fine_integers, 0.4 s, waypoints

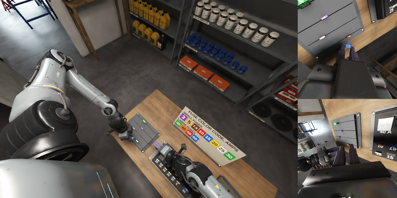R 292 116 141, -13 69 -71, 14 -70 -71, 17. L 182 255 81, 7 -33 -94, -44 -85 27, 18. Base. Camera 196 55 893, 26 40 -88, 84 -55 0
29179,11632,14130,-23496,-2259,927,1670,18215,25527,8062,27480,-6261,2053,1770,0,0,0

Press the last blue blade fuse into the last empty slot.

29175,11603,14134,-23496,-2261,928,1670,25502,18530,10325,21949,-13713,6129,860,-12,-1,0
